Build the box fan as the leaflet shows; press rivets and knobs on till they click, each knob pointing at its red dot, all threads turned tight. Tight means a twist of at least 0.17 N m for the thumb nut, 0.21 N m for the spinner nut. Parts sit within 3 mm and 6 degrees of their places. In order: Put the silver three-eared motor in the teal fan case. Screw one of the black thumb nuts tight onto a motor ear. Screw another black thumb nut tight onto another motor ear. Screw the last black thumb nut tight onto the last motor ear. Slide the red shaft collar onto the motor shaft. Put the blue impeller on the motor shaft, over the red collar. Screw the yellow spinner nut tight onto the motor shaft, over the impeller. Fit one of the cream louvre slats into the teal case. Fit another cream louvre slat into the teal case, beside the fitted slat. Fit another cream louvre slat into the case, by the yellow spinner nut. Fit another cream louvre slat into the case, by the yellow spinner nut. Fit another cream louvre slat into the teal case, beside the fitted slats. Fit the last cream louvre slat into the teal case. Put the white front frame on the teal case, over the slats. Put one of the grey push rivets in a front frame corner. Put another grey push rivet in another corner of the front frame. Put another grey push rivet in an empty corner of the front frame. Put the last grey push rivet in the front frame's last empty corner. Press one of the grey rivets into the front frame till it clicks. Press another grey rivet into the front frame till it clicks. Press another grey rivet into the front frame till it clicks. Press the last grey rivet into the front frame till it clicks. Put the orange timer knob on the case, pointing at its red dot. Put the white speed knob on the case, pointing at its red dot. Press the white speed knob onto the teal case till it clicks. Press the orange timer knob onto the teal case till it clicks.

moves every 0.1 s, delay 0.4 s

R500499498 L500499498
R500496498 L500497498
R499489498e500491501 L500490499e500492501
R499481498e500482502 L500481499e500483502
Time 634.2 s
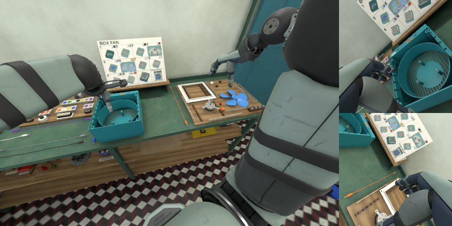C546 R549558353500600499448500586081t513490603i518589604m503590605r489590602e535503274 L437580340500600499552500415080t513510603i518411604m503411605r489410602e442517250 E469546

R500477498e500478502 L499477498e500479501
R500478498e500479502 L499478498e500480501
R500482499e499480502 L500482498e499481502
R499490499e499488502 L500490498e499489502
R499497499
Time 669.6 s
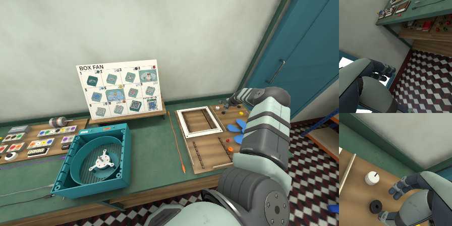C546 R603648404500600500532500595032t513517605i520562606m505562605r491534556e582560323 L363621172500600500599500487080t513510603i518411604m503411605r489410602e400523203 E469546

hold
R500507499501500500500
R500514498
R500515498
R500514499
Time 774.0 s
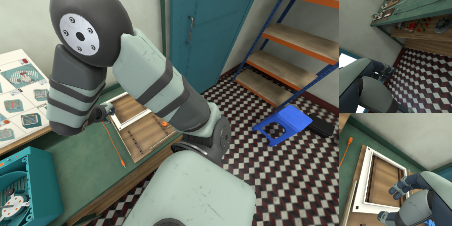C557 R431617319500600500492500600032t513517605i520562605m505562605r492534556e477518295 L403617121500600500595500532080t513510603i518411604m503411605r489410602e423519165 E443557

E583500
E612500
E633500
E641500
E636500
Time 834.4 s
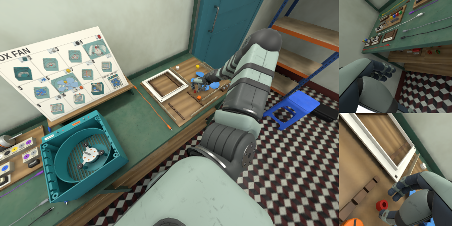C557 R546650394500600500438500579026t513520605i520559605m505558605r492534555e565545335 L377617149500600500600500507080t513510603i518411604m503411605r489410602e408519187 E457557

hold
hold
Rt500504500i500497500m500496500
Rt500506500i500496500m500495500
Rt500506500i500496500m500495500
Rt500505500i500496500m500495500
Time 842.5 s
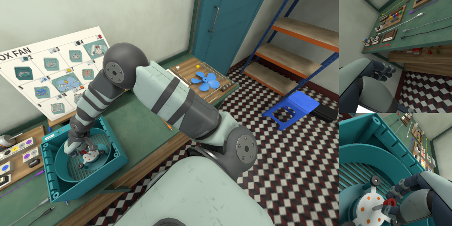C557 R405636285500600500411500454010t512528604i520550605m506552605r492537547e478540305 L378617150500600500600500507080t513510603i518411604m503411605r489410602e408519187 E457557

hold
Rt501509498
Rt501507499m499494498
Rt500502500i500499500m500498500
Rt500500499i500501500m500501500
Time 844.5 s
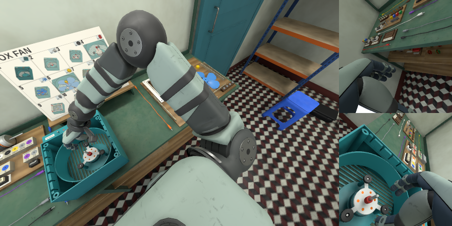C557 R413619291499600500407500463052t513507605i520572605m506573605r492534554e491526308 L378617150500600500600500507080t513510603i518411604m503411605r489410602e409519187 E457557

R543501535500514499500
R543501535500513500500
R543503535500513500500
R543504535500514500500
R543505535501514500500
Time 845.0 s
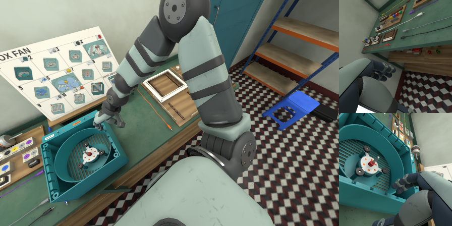C557 R436619310500600500401500487062t513502605i520576605m506577605r492534555e509520317 L377617149500600500600500507080t513510603i518411604m503411605r489410602e408519187 E457557

R543506535501513500500
R543506535500513500500
R543507535500513499500
R543507535500513499500
R543506535500514500500
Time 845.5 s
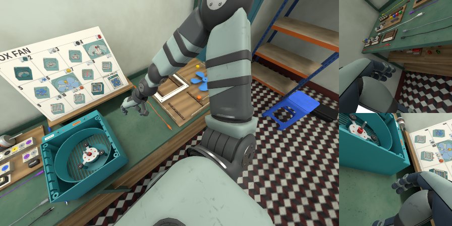C557 R459621329499600500401499513062t513502605i520576605m506577605r492534555e529519324 L377617149500600500600500507080t513510603i518411604m503411605r489410602e408519187 E457557

R543506535500514500500
R543507534500513500500
R543507534501513500500e528510499
R543506535501514500500e523509498
R542506534500514500500e507502498
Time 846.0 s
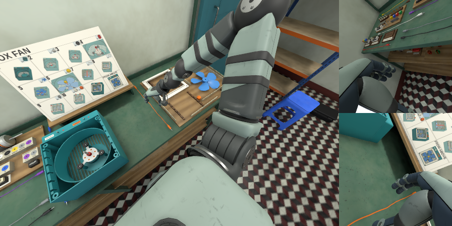C557 R482625348499600500407500537062t513502605i520576605m506577605r492534555e549523326 L377617149500600500600500507080t513510603i518411604m503411605r489410602e408519187 E457557

R542507534500513499500e492496500
R542506534500513499500e485496504
R541506534500513500500e485500507
R542506534501513500500e496508508
R543507533501513500500
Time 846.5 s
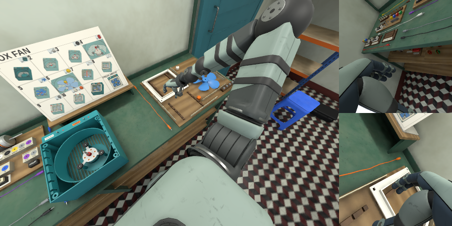C557 R504629367499600500420499560062t513502605i520576605m506577605r492534555e561527325 L377617149500600500600500507080t513510603i518411604m503411605r489410602e407519187 E457557

R543507534500514500500
R543506534500514500500
R542506534500514500500
R542506533500513500500
R542506533501513500500
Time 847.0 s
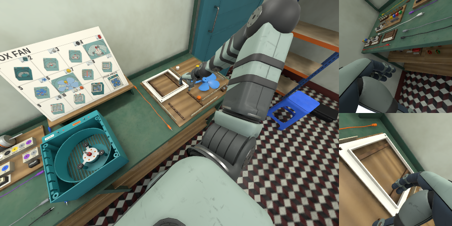C557 R528633386500600500437500578062t513502605i520576605m506577605r492534555e558529328 L377617149500600500600500507080t513510603i518411604m503411605r489410602e408519187 E457557

R542507534501513500500
R541507534500513500500
R540506532500513500500
R536507529501512500500
R524513520501508500500
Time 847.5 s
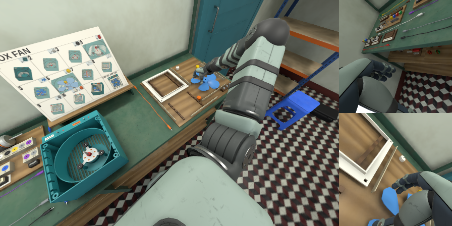C557 R550637405500600500459500591062t513502605i520576605m506577605r492534555e564540333 L377617149500600500600500507080t513510603i518411604m503411605r489410602e407519187 E457557

R512517509501504500500
R504511502
hold
hold
R500499499500500499500
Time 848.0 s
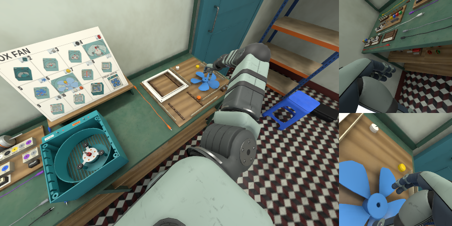C557 R569642421499600499479500598062t513502605i520576605m506577605r492534555e567557338 L377617149500600500600500507080t513510603i518411604m503411605r489410602e407519187 E457557

hold
R499502499
R498508499
R498513499
R499514499
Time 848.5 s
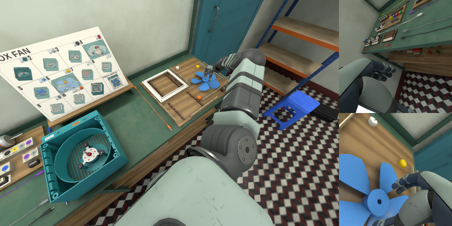C557 R571645422500600500481500598062t513502605i520576605m506577605r492534555e567560339 L377617149500600500600500507080t513510603i518411604m503411605r489410602e407519187 E457557

R500510499
hold
hold
R500500498
hold
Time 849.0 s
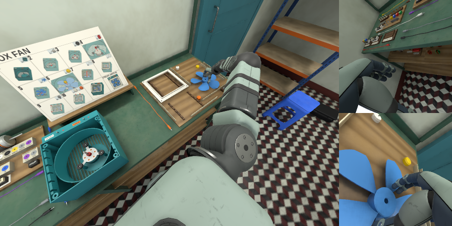C557 R570651422500600500481500598062t513502605i520576605m506577605r492534555e566564339 L377617149500600500600500507080t513510603i518411604m503411605r489410602e407519187 E457557

hold
Ri500499500m500499500
Rt500503500i500495500m500496500
Rt500507500i500492500m500492500
Rt500510500i500489500m500490500
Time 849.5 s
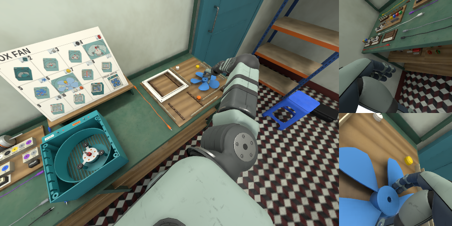C557 R570652422500600500481500598062t513502605i520577605m506577605r492534555e566565340 L377617149500600500600500507080t513510603i518411604m503411605r489410602e407519187 E457557

Rt500511500i500488500m500489500
Rt500510500i500488500m500489500
Rt500498500i500488500
Ri500501500
R500499498i500499499m499496499
Rt501515498i499496499m499495498r500500499
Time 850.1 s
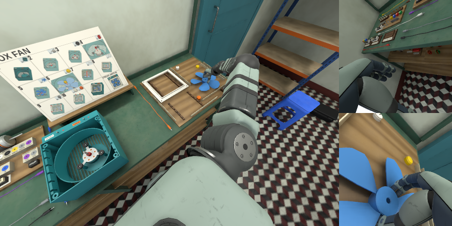C557 R570652422500600500481500598045t513510605i520569605m506567605r492534555e566565340 L377617149500600500600500507080t513510603i518411604m503411605r489410602e407519187 E457557

Rt502528494i499489498m499489496r500500497
R501498499t503537490i499483497m499485494
hold
R500497500t503535489i499480495m499482493r500500498
Rr500500498
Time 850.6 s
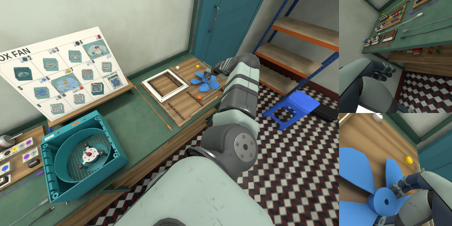C557 R570652422500600500481500598042t512508605i520565605m506561606r492534555e566565340 L377617149500600500600500507080t513510603i518411604m503411605r489410602e407519187 E457557

Rr500500498
R500498499
Rr500500498
hold
hold
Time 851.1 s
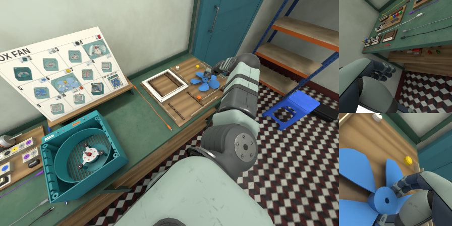C557 R570651422500600500481500598038t512512604i520564605m505561605r492534552e566564339 L377617149500600500600500507080t513510603i518411604m503411605r489410602e407519187 E457557

Rr500501498
hold
R499498497
hold
R499498498r500501499
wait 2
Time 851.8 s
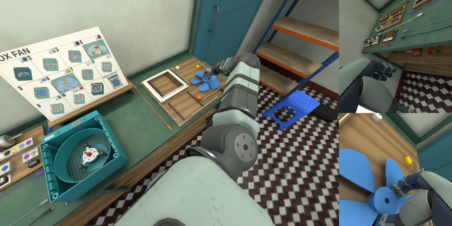C557 R570651422500600500481500598038t512512604i520564605m505560605r492535548e566564339 L377617149500600500600500507080t513510603i518411604m503411605r489410602e407519187 E457557

R500483499
R498468497
R488463489500496500500
R478468479500492500500
R468477472500490500500e499463487
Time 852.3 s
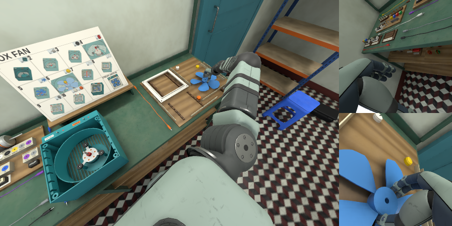C557 R570650421500600500481500598038t512512604i520564605m505560605r492536547e566563339 L377617149500600500600500507080t513510603i518411604m503411605r489410602e407519187 E457557

R462486467500488500500
R459490466499487501500
R459490466499486501500
R459490466500486501500
R459490465500487501500
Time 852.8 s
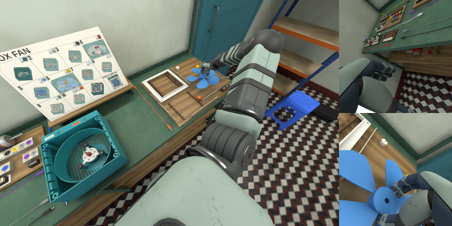C557 R559635412500600500469500595038t512512604i520564605m505560605r492536547e566545334 L377617149500600500600500507080t513510603i518411604m503411605r489410602e407519187 E457557

R458490465499487501500e478478493
R458490465499487500500
R459490466499486500500
R459490466499486501500
R459490466499487501500
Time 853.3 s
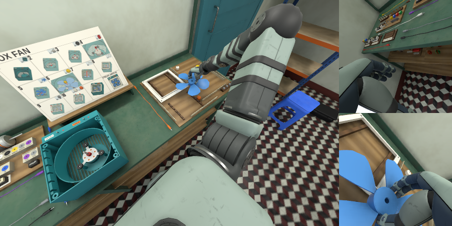C557 R536630394498600500446500584038t512512604i520564605m505560605r492536547e561531328 L377617149500600500600500507080t513510603i518411604m503411605r489410602e407519187 E457557

R459490466499487501500
R459490466499487501500
R459490466499487501500
R459490466499486501500
R460490466499486501500
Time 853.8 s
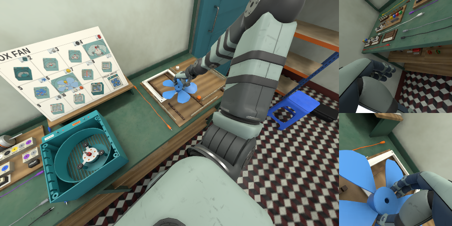C557 R513625375498600498427500568038t512512604i520564605m505560605r492536547e551521324 L377617149500600500600500507080t513510603i518411604m503411605r489410602e408519187 E457557

R460491466500487500500
R459491466500487500500e480493492
R459490465499487501500e481494493
R460490466498487501500
R460490466499486500500
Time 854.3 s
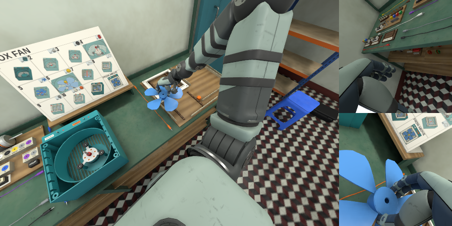C557 R490620357498600496412500547038t512512604i520564605m505560605r492536547e541515319 L377617149500600500600500507080t513510603i518411604m503411605r489410602e408519187 E457557

R459491466499486501500
R459492466499487501500e479500494
R460493466499487500500e478502494
R460494466499487500500
R460495466499487501500
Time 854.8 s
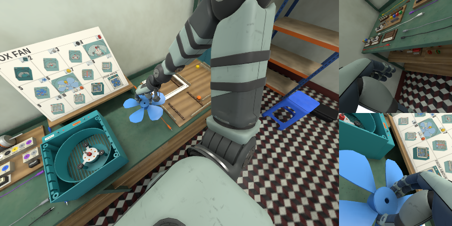C557 R467615339499600495403500523038t512512604i520564605m505560605r492536547e528511314 L377617149500600500600500507080t513510603i518411604m503411605r489410602e408519187 E457557

R459497466499486501500
R459499466499486500500
R460499465499487500500
R460499465499487501500
R460499466499486501500
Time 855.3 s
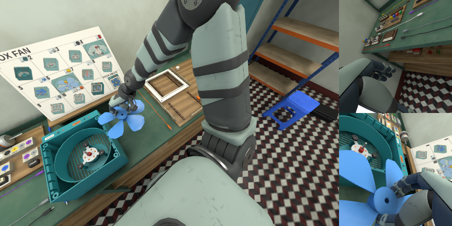C557 R445612320500600493400500498038t512512604i520564605m505560605r492536547e515512310 L377617149500600500600500507080t513510603i518411604m503411605r489410602e408519187 E457557

R460499466499486500500
R460499466499487500500
R460500467499487501500
R466509471500489501500
R474518477500491500500
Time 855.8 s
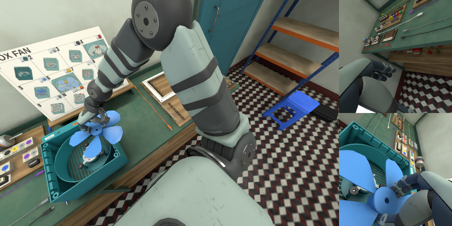C557 R422612301503600492404500472038t512512604i520564605m505560605r492536547e498518305 L377617149500600500600500507080t513510603i518411604m503411605r489410602e408519187 E457557

R486524488e481526502
R497525497e490521509
R502516501500500501500
hold
hold
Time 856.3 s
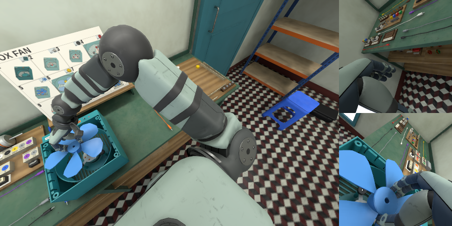C557 R403617286505599491412501453038t512512604i520564605m505560605r492536547e482530300 L378617150500600500600500507080t513510603i518411604m503411605r489410602e409519187 E457557

hold
hold
R501499500
R502499501
hold
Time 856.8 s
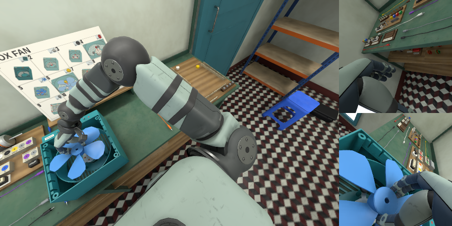C557 R403623286505600491412500453038t512512604i520564605m505560605r492536547e480535303 L378617149500600500600500507080t513510603i518411604m503411605r489410602e408519187 E457557

R502499501
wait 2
R502505500500500501500
R502510501500500502500
R501512501500500502500
R501511500
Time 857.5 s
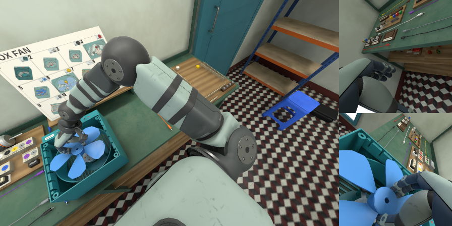C557 R403623286505600492412500453038t512512604i520564605m505560605r492536547e480535303 L378617149500600500600500507080t513510603i518411604m503411605r489410602e409519187 E457557

R502511500
R501510500e497509505
Re498507504
R502501500
hold
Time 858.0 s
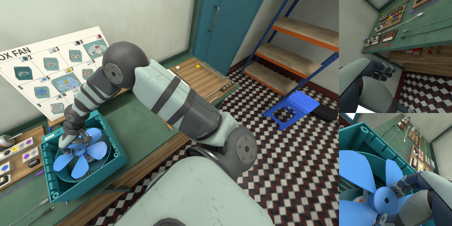C557 R403629286503600491412498453038t512512604i520564605m505560605r492536547e479538304 L378617149500600500600500507080t513510603i518411604m503411605r489410602e409519187 E457557

hold
hold
hold
hold
hold
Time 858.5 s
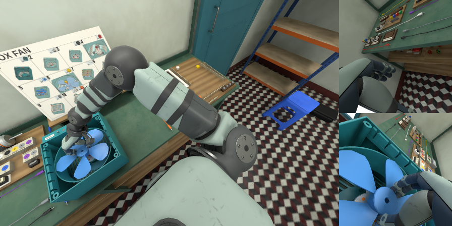C557 R403632287502600492412498453038t512512604i520564605m505560605r492536547e478541305 L378617149500600500600500507080t513510603i518411604m503411605r489410602e409519187 E457557

hold
R502507500
R502515500e496513505
R502516500t502534489i497480495m500483494r500501500e497515507
R502511500e498511505
R502505500e499506503
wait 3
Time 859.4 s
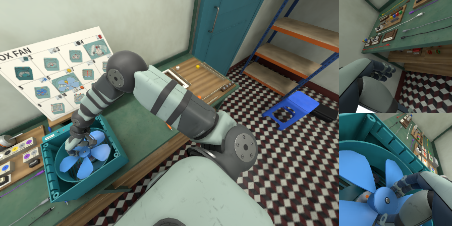C557 R403637287503600492412498453038t512512604i520564605m505560605r492536547e477544307 L378617150500600500600500507080t513510603i518411604m503411605r489410602e409519187 E457557

hold
hold
hold
hold
hold
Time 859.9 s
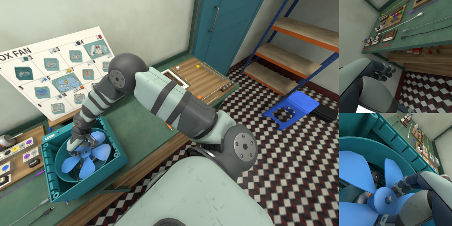C557 R403638287503600492412498453038t511512604i519564605m506561606r492537547e477546308 L378617150500600500600500507080t513510603i518411604m503411605r489410602e409519187 E457557

Rt505534489
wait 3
Rt504530492i499483496m499485495
Rt501513498i500493499m499494498
Rt499500500i500501500m500500501
R502498500t500499500m500501500
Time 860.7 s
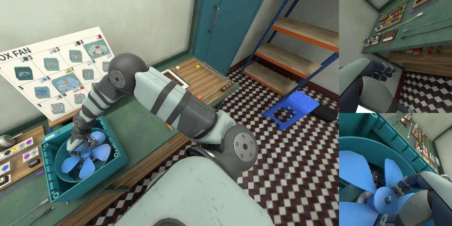C557 R403638287503600492412498453038t512512604i519564605m507561606r492537547e477546307 L378617149500600500600500507080t513510603i518411604m503411605r489410602e409519187 E457557

R502491500
R502482500t500499500i499500500m500500499
R502472500t500498500i500501500m500501499
R503465501t500496500i500506500m500507500r500499502
R508464509501503500500t501495500i501509500m500510500r500498505
R516468519501506500500t501493500i501511500m499512500r500498506
